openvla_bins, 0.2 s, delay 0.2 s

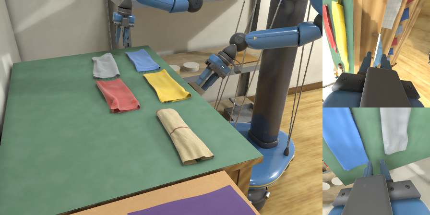R -190 -316 1413, -18 88 45, -94 -2 -35, 24. L 168 -93 1227, -64 75 15, 68 47 57, 30. Base. Camera 1312, -2 -86 -50

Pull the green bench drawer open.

128 128 128 128 128 128 65 127 130 128 128 128 128 82 128 128 128
